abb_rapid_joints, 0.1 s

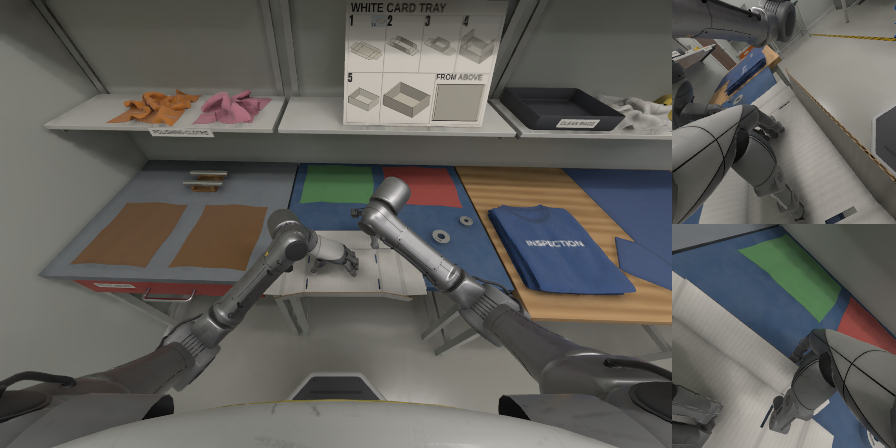R joints 30 22 -39 112 24 -105 50, 559 -113 41, -32 -2 -95, 95 4 -32, 29, tips 15 20 122, 16 83 124, 7 47 80, -11 43 71. L joints 18 17 -35 120 50 -88 -31, 459 8 16, 2 -3 -100, -1 100 -3, 104, tips 9 10 133, 25 -113 135, 7 -112 135, -11 -113 131. Torso joints 725. Base. Head 0 50. Camera 130 1 639, 64 0 -77, 0 -100 0
T_ROB_R: MoveAbsJ [29.9,21.8,-38.6,111.6,24.1,-104.8,50.4], vmax, fine, tool0;
T_ROB_R: g_MoveTo 29.4;
T_ROB_R: Set_thumb [14.6,19.8,122.2];
T_ROB_R: Set_index [16.1,83.4,124.2];
T_ROB_R: Set_middle [6.8,47.4,80.1];
T_ROB_R: Set_ring [-10.8,43.4,70.9];
T_ROB_L: MoveAbsJ [18.4,16.5,-35.0,119.9,49.7,-88.4,-31.2], vmax, fine, tool0;
T_ROB_L: g_MoveTo 103.7;
T_ROB_L: Set_thumb [8.7,10.3,132.9];
T_ROB_L: Set_index [25.0,-113.2,134.5];
T_ROB_L: Set_middle [7.1,-112.0,135.2];
T_ROB_L: Set_ring [-11.4,-113.0,131.3];
Set_torso [724.7];
Set_base [0.0,0.0,0.0];
Set_head [0.1,50.0];

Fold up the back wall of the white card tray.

T_ROB_R: MoveAbsJ [28.5,22.4,-39.2,115.2,21.6,-104.6,51.2], vmax, fine, tool0;
T_ROB_R: g_MoveTo 26.0;
T_ROB_R: Set_thumb [14.9,19.7,122.3];
T_ROB_R: Set_index [16.8,77.0,121.7];
T_ROB_R: Set_ring [-10.8,43.6,70.7];
T_ROB_L: MoveAbsJ [18.7,16.3,-36.1,118.5,48.6,-89.0,-30.7], vmax, fine, tool0;
T_ROB_L: Set_thumb [8.7,9.9,133.1];
T_ROB_L: Set_index [24.7,-112.7,134.4];
T_ROB_L: Set_middle [5.1,-114.9,136.9];
T_ROB_L: Set_ring [-11.4,-113.1,131.3];
Set_base [0.1,0.1,0.0];
